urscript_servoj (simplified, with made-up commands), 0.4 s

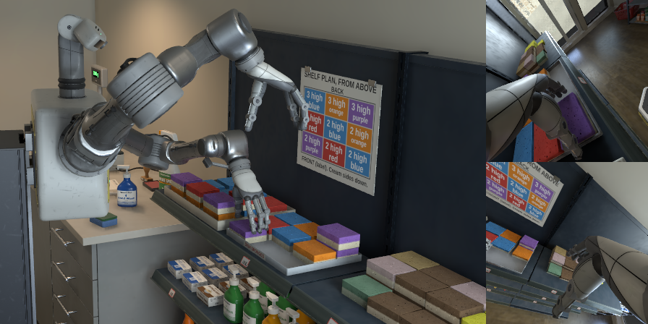R joints 143 102 -106 140 98 -77 64, 465 -314 417, 0 0 -100, 100 0 0, 104, tips 9 -10 133, 25 112 135, 7 113 135, -11 113 131. L joints 44 44 -47 125 67 -72 -4, 535 69 52, 4 4 -100, -19 98 3, 104, tips 8 13 132, 25 -115 134, 6 -114 134, -12 -119 127. Torso joints 919. Base. Camera -84 -1800 733, 30 92 -25, 95 -30 3
right: servoj([2.5023, 1.7851, -1.8574, 2.4361, 1.7074, -1.3458, 1.1135])
right: rq_move(0)
right: set_thumb([0.009, -0.010, 0.133])
right: set_index([0.025, 0.112, 0.135])
right: set_middle([0.007, 0.113, 0.135])
right: set_ring([-0.011, 0.113, 0.131])
left: servoj([0.7715, 0.7749, -0.8165, 2.1796, 1.1639, -1.2597, -0.0766])
left: rq_move(0)
left: set_thumb([0.008, 0.013, 0.132])
left: set_index([0.025, -0.115, 0.134])
left: set_middle([0.006, -0.114, 0.134])
left: set_ring([-0.012, -0.119, 0.127])
set_torso([0.919])
set_base([0.000, 0.000, 0.0000])

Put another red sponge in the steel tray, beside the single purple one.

right: servoj([2.5036, 1.7845, -1.8565, 2.4373, 1.7084, -1.3469, 1.1152])
left: servoj([0.7800, 0.9183, -0.6973, 2.2637, 1.3403, -1.2843, -0.0929])
left: set_thumb([0.008, 0.012, 0.132])
left: set_middle([0.006, -0.115, 0.134])
left: set_ring([-0.012, -0.116, 0.130])
set_base([0.000, 0.000, 0.0001])
